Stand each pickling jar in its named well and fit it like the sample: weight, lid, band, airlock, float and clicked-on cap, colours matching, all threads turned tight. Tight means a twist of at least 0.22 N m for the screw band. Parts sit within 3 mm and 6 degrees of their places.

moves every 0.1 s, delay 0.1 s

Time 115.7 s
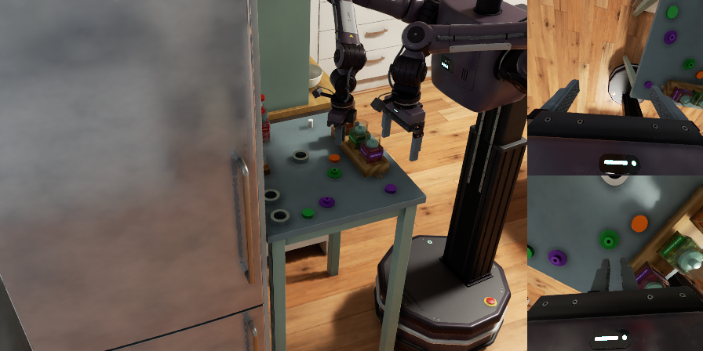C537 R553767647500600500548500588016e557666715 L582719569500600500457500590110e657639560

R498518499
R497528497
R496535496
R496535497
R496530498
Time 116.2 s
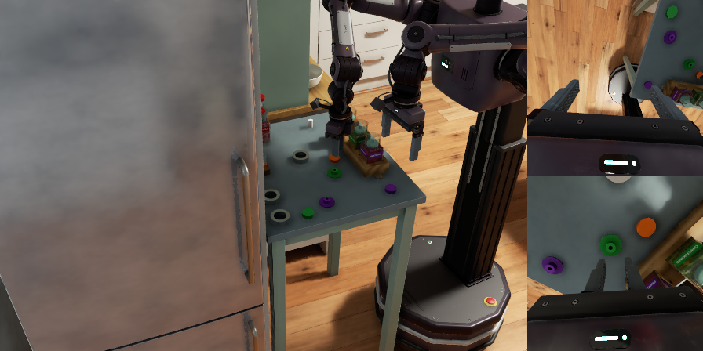C537 R552777646501600500548500588029e555672711 L582719569500600500457500590110e657639560

R498521499
R499513499e500506490
R500506500e500502494
R501502500
hold
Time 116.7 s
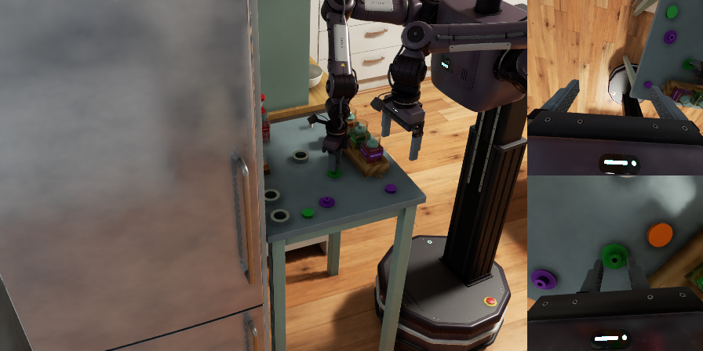C537 R550790645500600500548500588037e554678707 L582719569500600500457500590110e657639560

hold
hold
R501503501
R501507500
R501510500
R500509501
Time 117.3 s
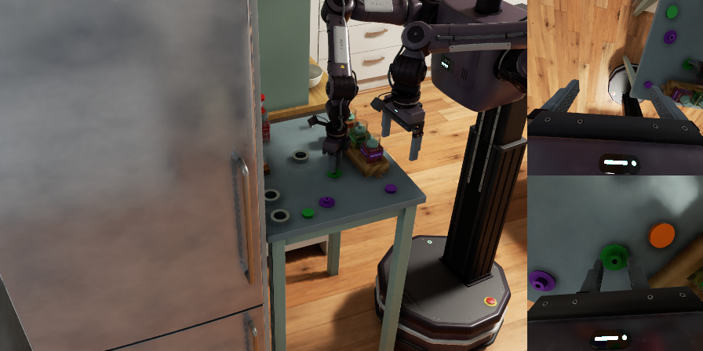C537 R550792645500600500548500588037e554679706 L582719569500600500457500590110e657639560

R501506501
R501504501
hold
hold
hold
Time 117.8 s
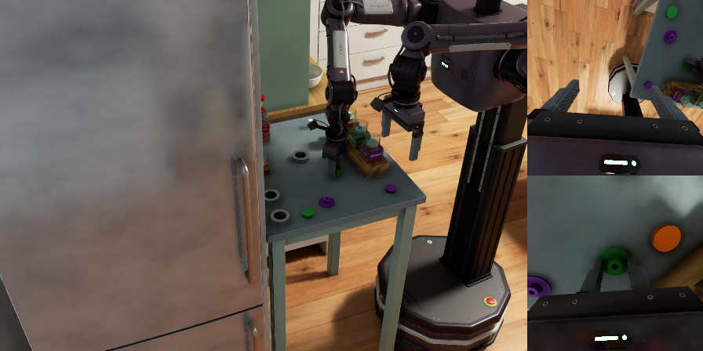C537 R550795645500600500548500588037e554682705 L581719569500600500457500590110e657639560

hold
R501499500500500500463
hold
hold
hold
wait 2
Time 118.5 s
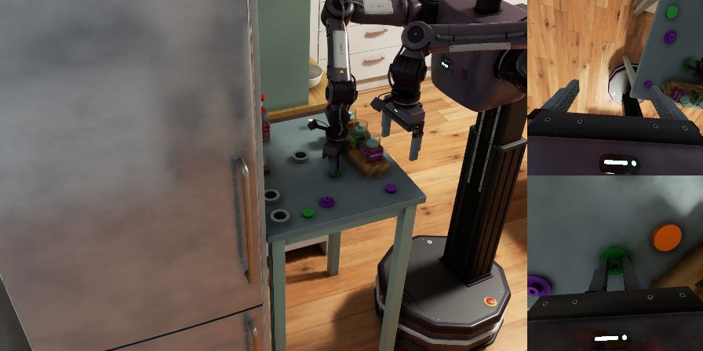C537 R550795645500600500548500588021e554682705 L581719569500600500457500590110e657639560

R501498501
R501488501
R501477502
R503466504500498500500
R505458507500496500500e504475513
R509453513500495500500e506471519
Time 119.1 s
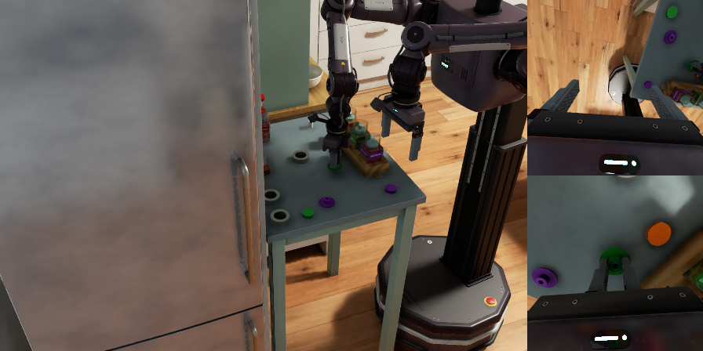C537 R551786645500600500547500588021e554677709 L581719569500600500457500590110e657639560

R515453519500494500500e508472524
R520459525500493500500
R524467531501493499500
R528475538501494499500
R531481542500494499500
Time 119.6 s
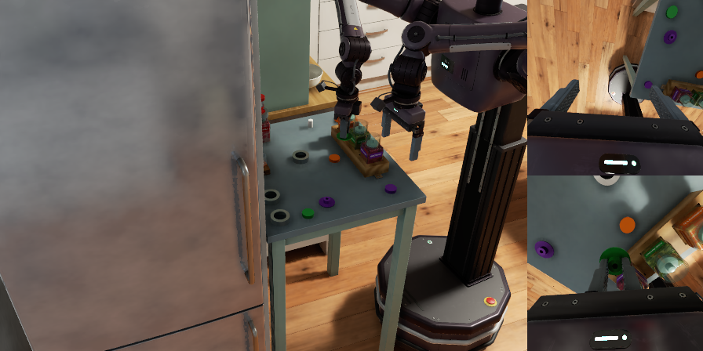C537 R559763656500600499536501593021e559663724 L582719569500600500457500590110e657639560

R530491539500495500500e511499538
R526499533500497500500e510501528
R516504520501498499500
R507505509
R503505503
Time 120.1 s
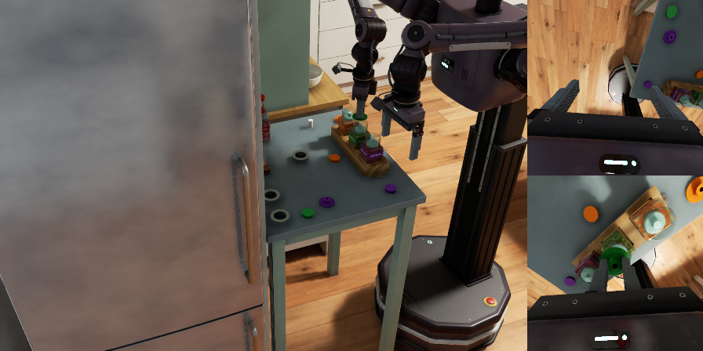C537 R573759674500600499529501596021e565662742 L582719569500600500457500590110e656639560

R502504501
R501503501
R501503501
hold
hold
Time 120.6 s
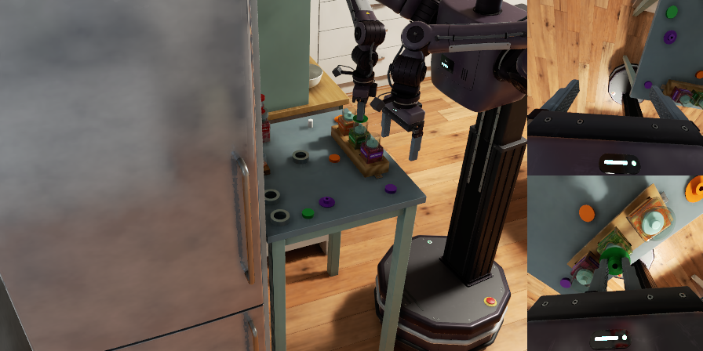C537 R573762675501600500528500596021e564663742 L581719569500600500457500590110e656639560

hold
hold
hold
R502499500
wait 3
R502502499
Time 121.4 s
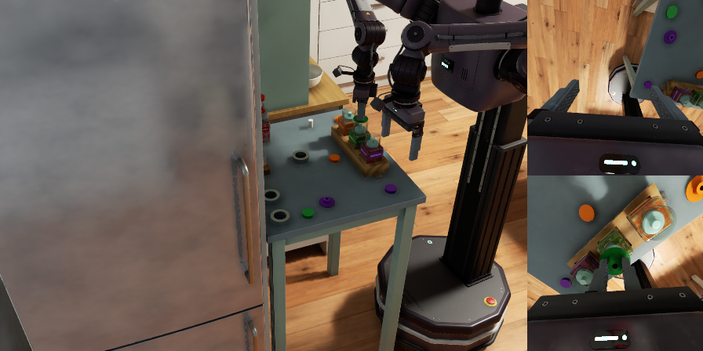C537 R573762675501600500528500596021e564663742 L581719569500600500457500590110e656639560

R502505499
R502506500500500501500
R501505500
R501504500
R501504501
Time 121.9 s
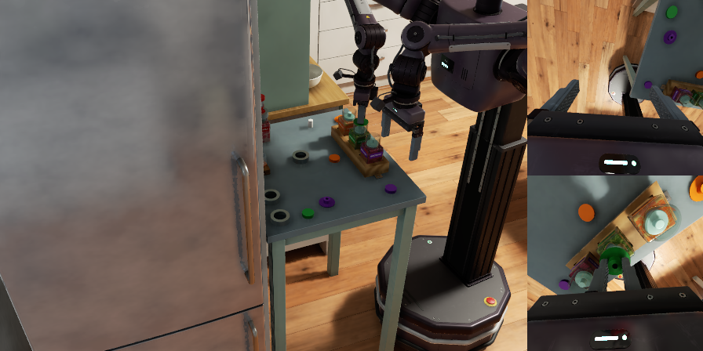C537 R574764674500600500528500596021e563664741 L581719569500600500457500590110e656639560

hold
hold
hold
R501500500500500500516
hold
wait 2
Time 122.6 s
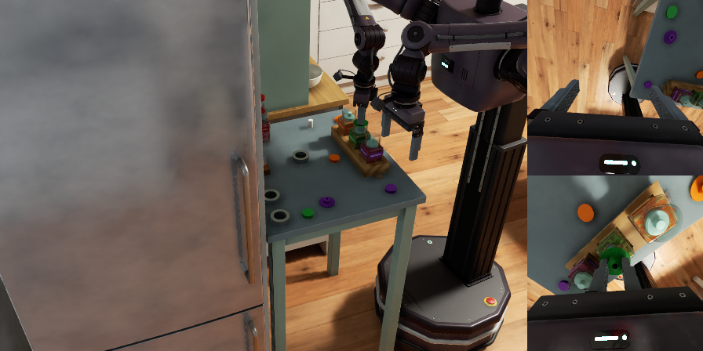C537 R574765674500600500528500596028e563665741 L581719569500600500457500590110e656639560

hold
hold
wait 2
R501489501500501500500
R500477502500502500500
R497472504500504500500
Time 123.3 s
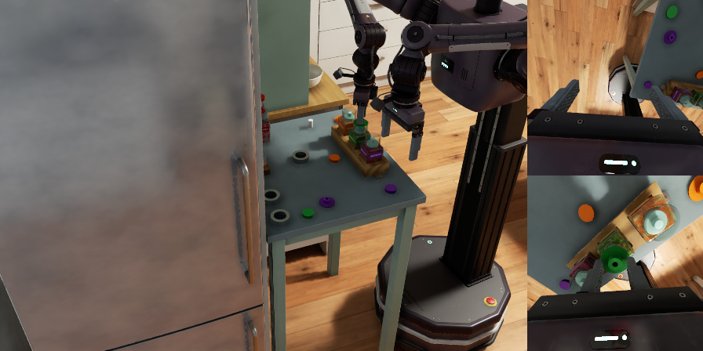C537 R573762675500600500529500596037e563664741 L581719569500600500457500590110e656639560

R494472506500505500500
R489479511500506500500
R483490515500507500500e509501517
R473504522500511500500e508509520
R466515528500516500500e507517522
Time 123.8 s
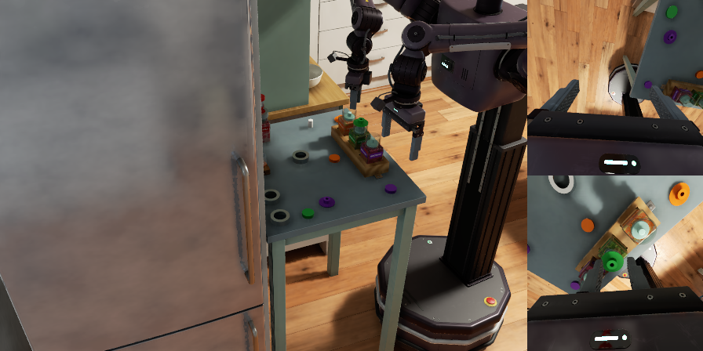C537 R567752680500600499540500592037e569662750 L582719569500600500457500590110e656639560

R466525534500519500500e508522523
R471530537500520501500e509524521
R482531538501520501500e511525523
R493531540501520501500e516528525
R504531541500520501500e524535529
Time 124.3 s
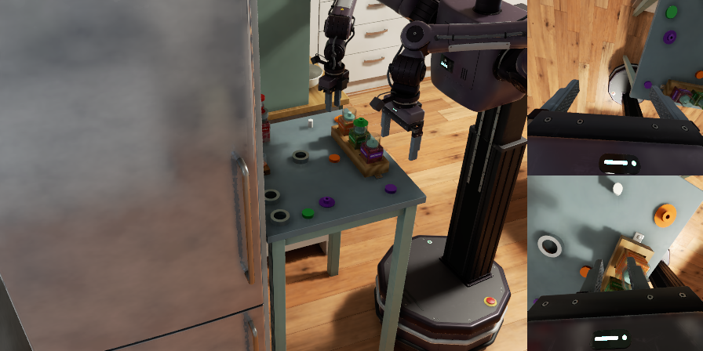C537 R552767699501600500570500571037e575674764 L581719569500600500457500590110e656639560

R513530542500519500500e532538533
R522530544500517500500e541534531
R525530543500515501500e545524527 Le496499501
R523526536501510501500e537511519
R519523531501506500500e528503512
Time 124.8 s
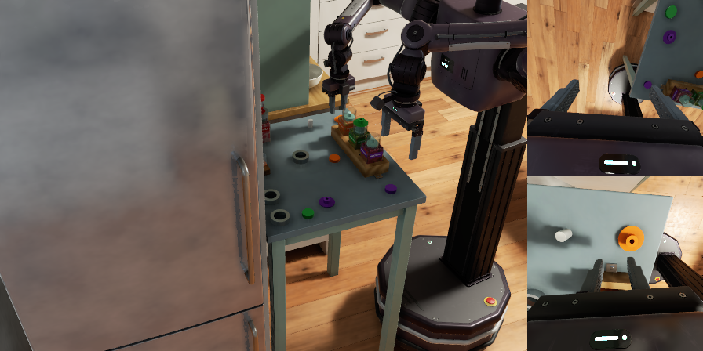C537 R560784722500600499589500546037e595692781 L581719570500600500457500590110e656639561

R510514516
R504506505
R501502500
hold
R502500500
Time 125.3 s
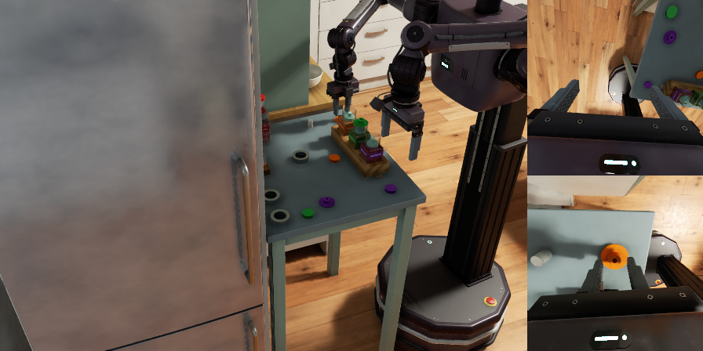C537 R564790728500600499590500543037e603693784 L581719569500600500457500590110e656639561

hold
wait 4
R501499499
hold
hold
R501503498
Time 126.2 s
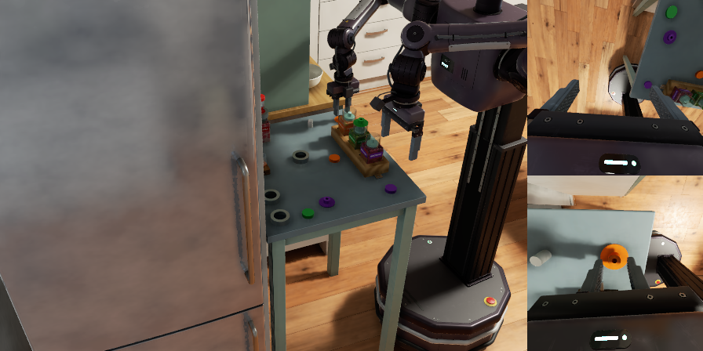C537 R564790728500600499590500543037e603693784 L581719569500600500457500590110e656639561

R501507498
R501510499
R501509499
R501506499
R501504500
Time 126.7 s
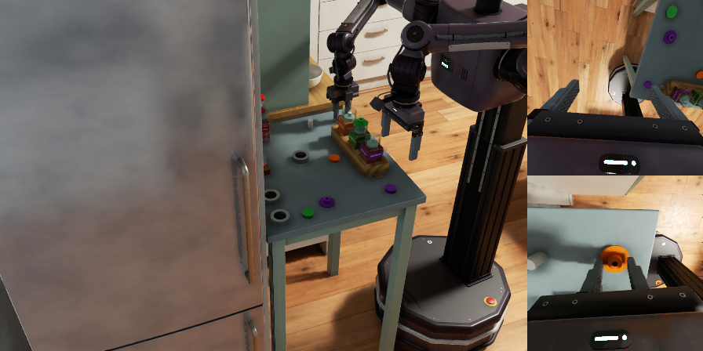C537 R564794728500600499590500543037e601693784 L581719569500600500457500590110e656639561

hold
hold
hold
R502499499501500501463
hold
R501499499500500500500
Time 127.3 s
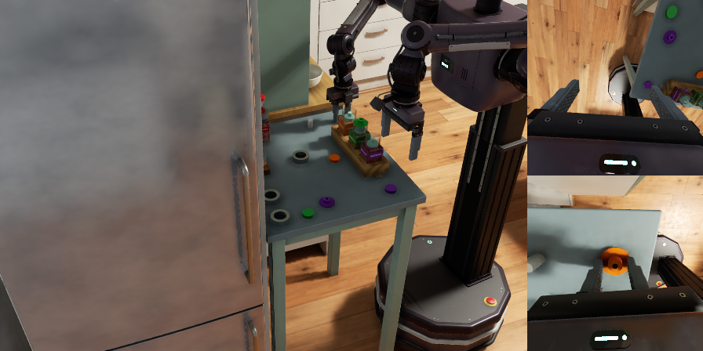C537 R564795728500600500590500543037e600693783 L581719569500600500457500590110e656639561

R501499500
hold
hold
R501495499
R500488499500499500500
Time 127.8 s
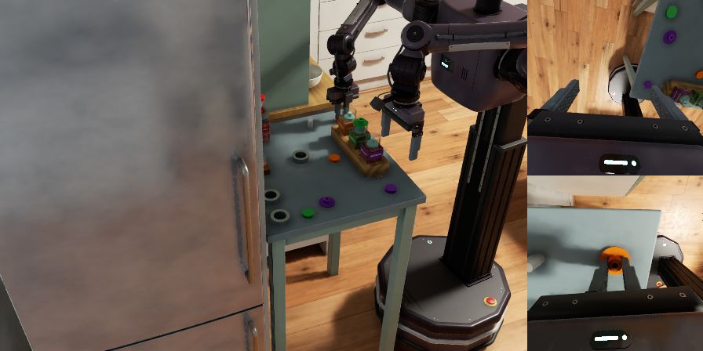C537 R564795728500600500590500543021e600693783 L581719569500600500457500590110e656639561

R497481497500497500500
R492477495500494500500
R482474490500490500500
R470471483500484500500
R462472478500480500500
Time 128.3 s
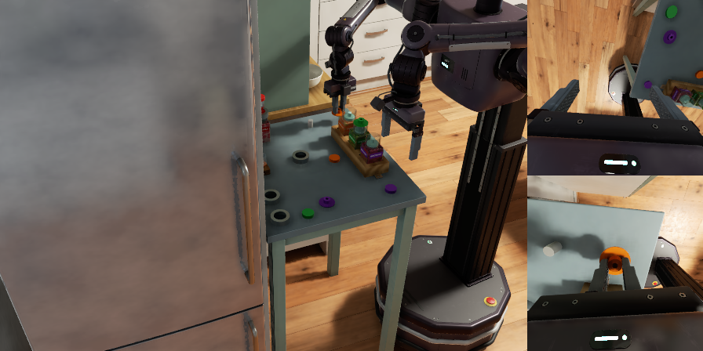C537 R559785725500600500586500551021e599692783 L582719569500600500457500590110e656639561

R459476476500477500500
R463478476500476500500
R472479476500478500500e469487475
R485480477500482501500e477486479
R498480480500485501500
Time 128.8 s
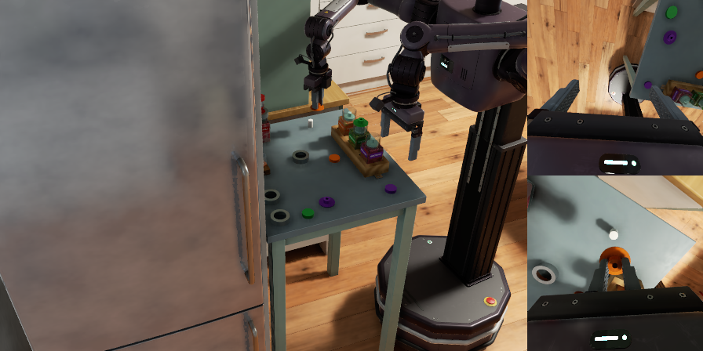C537 R539772713501600499558500582021e580687771 L581719569500600500457500590110e656639561

R513480481500484500500e491490490
R527480480500481500500e495486493
R539480480500480500500e499484497
R548482481500480499500e500485498
R548487484500483499500e499487496
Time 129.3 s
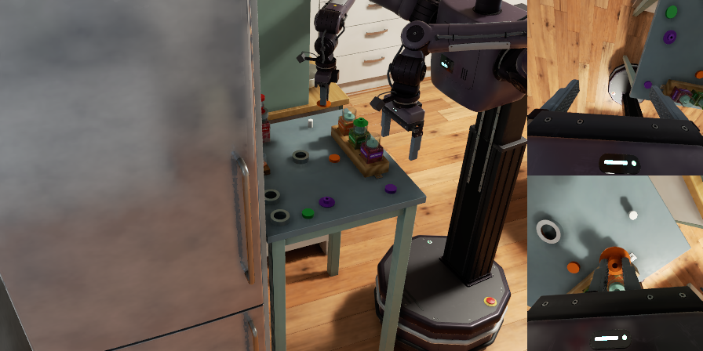C537 R545763703500600500531500595021e577681768 L581719569500600500457500590110e656639561

R541496487500488499500
R529502491500494499500
R516505495
R507506497
R504505499499500500500
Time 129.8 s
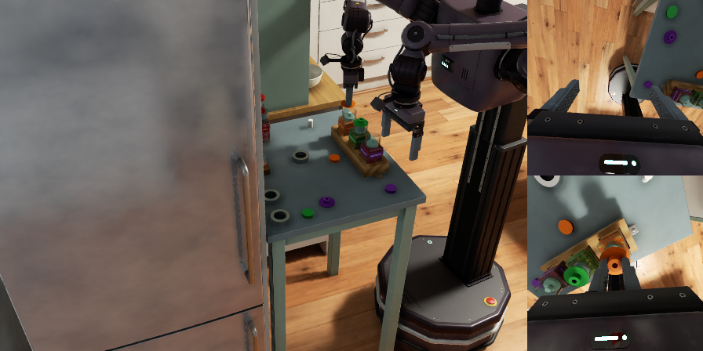C537 R566760696501600500508500600021e576677766 L581719569500600500457500590110e656639561

R502503500
R502502500
hold
hold
hold
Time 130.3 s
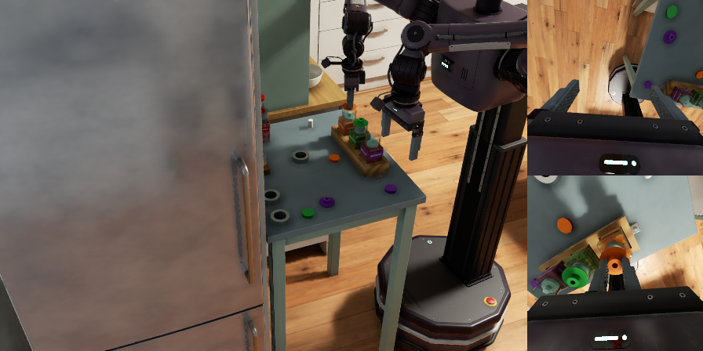C537 R566762695501600499508501600021e576678766 L581719569500600500457500590110e656639561

R501502500
R501505500
R501505500
R501504500
R501504500
R502504501
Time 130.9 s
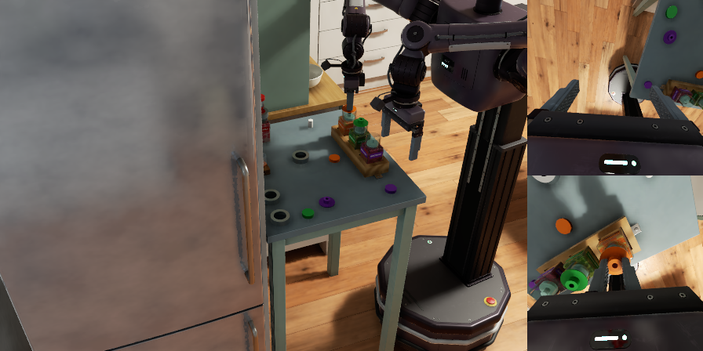C537 R566764695501600499508501600021e575678766 L581719569500600500457500590110e656639561

hold
R501502501
hold
R501502500
hold
R501498500
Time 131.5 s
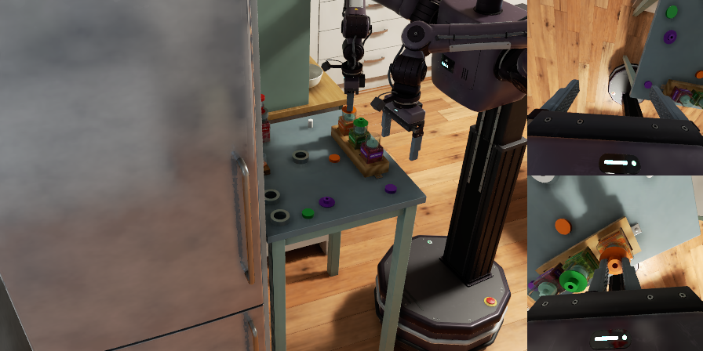C537 R566765695501600499508501600021e575679766 L582719569500600500457500590110e656639561

R501495500
R502492500500500496500
R504491500500500492500
R503493500499500491500
R501497500499500492500
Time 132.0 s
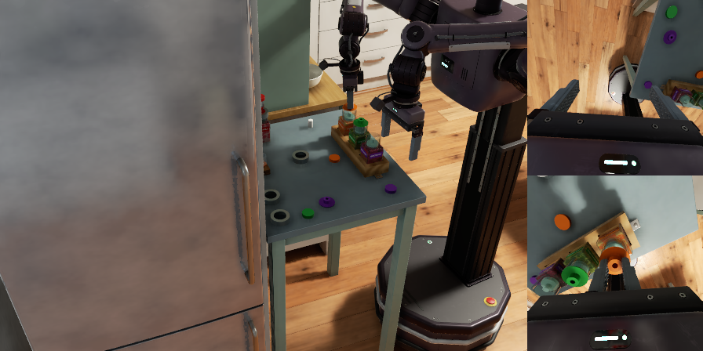C537 R567762695509600499508500600021e575678766 L581719569500600500457500590110e656639561

R500499500500500494500
R501500500500500497500
R501500500500500499500
hold
hold
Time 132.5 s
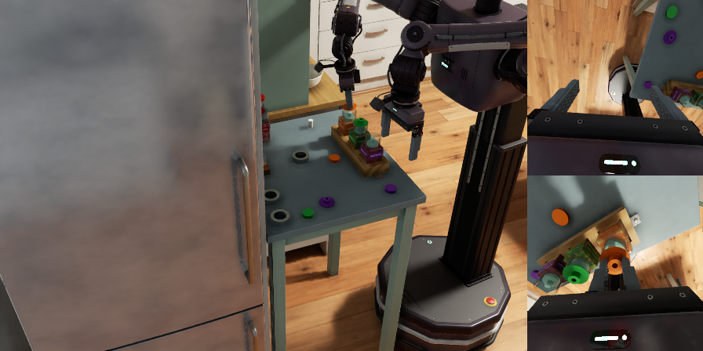C537 R566762695516599498508500600021e575678765 L581719569500600500457500590110e656639561

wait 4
R502499501
hold
hold
hold
R501503500
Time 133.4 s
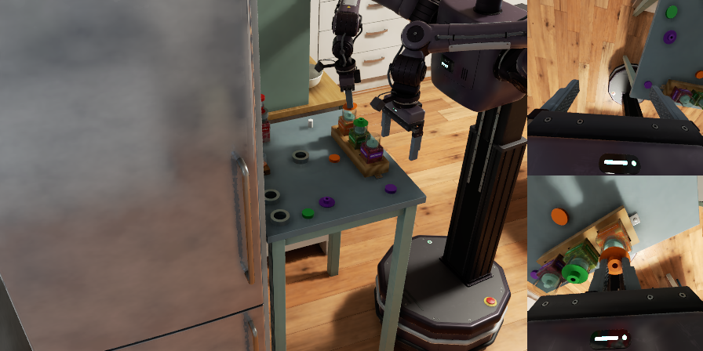C537 R567762695516599499508500600021e575678765 L581719569500600500457500590110e656639561

R502506500
R502505500
R501503500
R499502500
R498501500500500501500
